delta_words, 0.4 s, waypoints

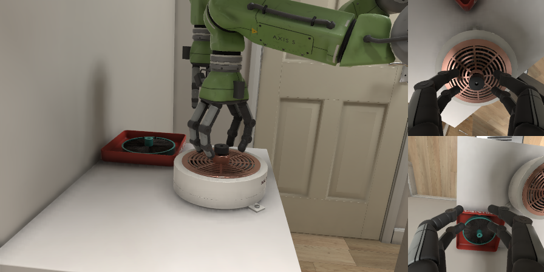R 1 155 820, 0 100 0, 3 0 -100, 44, tips 19 -30 147, 18 30 147, -18 30 147, -18 -30 146. L 44 205 609, 0 100 0, 81 0 58, 61, tips 18 39 147, 18 -38 146, -18 -39 147, -18 39 147. Base. Camera 298, 1 29 96, 100 -5 0

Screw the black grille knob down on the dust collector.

R right 0 open 1t500500500i500500500m500499499r500500500 L right 1 up 12 ccw 1 close 1t500500500i500500500m500501500r500500500 B500500500
